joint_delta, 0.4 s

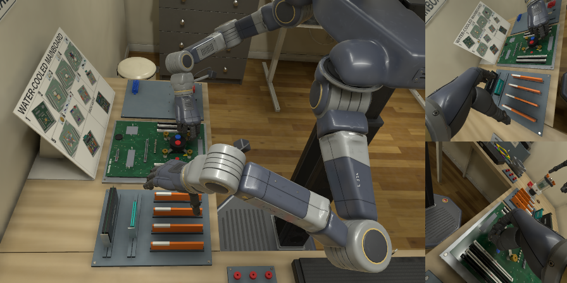R joints 44 49 -91 94 82 -72 -61, 368 -37 42, 0 1 -100, -27 96 1, 0, tips 25 43 122, 22 53 125, 7 57 125, -10 42 56, -22 42 51. L joints 86 62 -73 107 86 -81 -30, 412 310 192, 0 0 -100, -71 70 0, 96, tips 15 12 123, 21 -106 124, 4 -106 125, -13 -107 122, -28 -104 102. Torso joints 608. Base. Camera 424 746 825, -12 -69 -72, -99 6 10

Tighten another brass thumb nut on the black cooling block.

R498503503496500498496521t489484503i502511500m499508500r500498506l501498507 L500500500500500500500500 B500500500
